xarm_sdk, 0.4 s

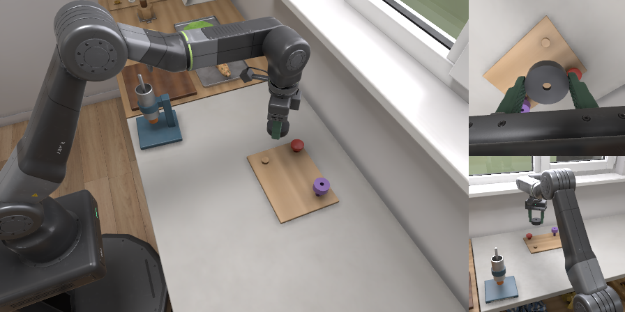R 711 -9 176, 1 0 -100, 57 82 0, 57. Base. Camera 413 -505 792, 20 57 -79, 93 -36 -2
arm.set_servo_cartesian([711.3, -9.5, 176.4, 179.7, 0.4, 145.5])
arm.set_gripper_position(440)
base.move(0.0, 0.0, 0.0)

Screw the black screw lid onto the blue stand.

arm.set_servo_cartesian([642.5, 51.4, 222.3, 179.9, -0.1, 159.6])
arm.set_gripper_position(349)
base.move(0.0, -0.2, 0.0)
